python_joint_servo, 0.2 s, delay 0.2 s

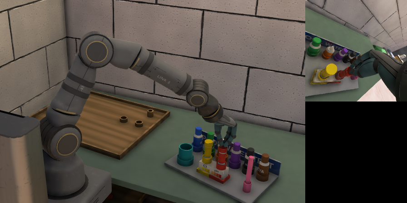R joints 27 21 -30 104 30 23 -25, 379 -387 1009, 0 0 -100, 64 -77 0, 0, tips 13 33 105, 20 46 106, 6 43 106. Torso joints 578. Base. Camera -744 -634 1692, 82 36 -44, 41 -91 2
arm.servo_j([0.468, 0.368, -0.522, 1.811, 0.515, 0.401, -0.433])
arm.gripper.move(0.000)
arm.move_thumb(0.013, 0.033, 0.105)
arm.move_index(0.020, 0.046, 0.106)
arm.move_middle(0.006, 0.043, 0.106)
torso.move(0.578)
base.move(0.000, 0.000, 0.000)

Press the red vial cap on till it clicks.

arm.servo_j([0.482, 0.377, -0.505, 1.819, 0.533, 0.382, -0.450])
arm.move_thumb(0.014, 0.043, 0.102)
arm.move_index(0.019, 0.040, 0.104)
arm.move_middle(0.005, 0.039, 0.103)
